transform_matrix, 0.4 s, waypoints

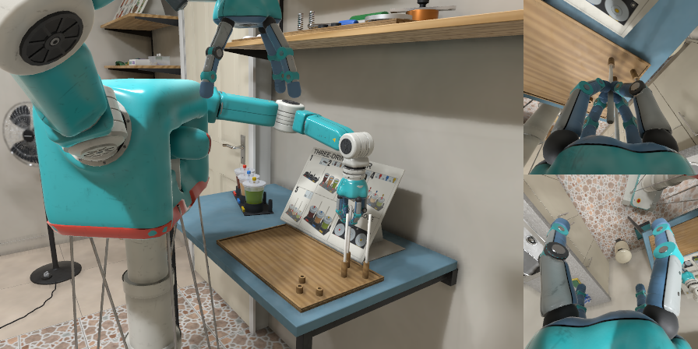R 302 -348 527, 0 0 -100, 54 84 0, 126, tips 0 -73 123, 72 0 123, 0 72 123, -72 0 123. L 514 175 144, -2 0 -100, 94 35 -2, 1, tips 0 8 122, 8 0 121, 0 -7 122, -7 0 122. Base. Camera 374 -874 549, -10 96 -25, 99 10 0
right matrix: -0.842 0.539 0.003 0.302 0.539 0.842 -0.003 -0.348 -0.004 -0.001 -1.000 0.527; gripper: 0.126; thumb: 0.000 -0.073 0.123; index: 0.072 0.000 0.123; middle: 0.000 0.072 0.123; ring: -0.072 0.000 0.123
left matrix: -0.350 0.936 -0.015 0.514 0.937 0.350 -0.003 0.175 0.002 -0.015 -1.000 0.144; gripper: 0.001; thumb: 0.000 0.008 0.122; index: 0.008 0.000 0.121; middle: 0.000 -0.007 0.122; ring: -0.007 0.000 0.122
base: 0.000 0.000 0.000

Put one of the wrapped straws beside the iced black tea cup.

left matrix: -0.350 0.936 -0.014 0.514 0.937 0.350 -0.003 0.175 0.002 -0.015 -1.000 0.184; gripper: 0.000; thumb: 0.000 -0.018 0.100; index: -0.026 0.000 0.089; middle: 0.000 0.028 0.086; ring: 0.027 0.000 0.088
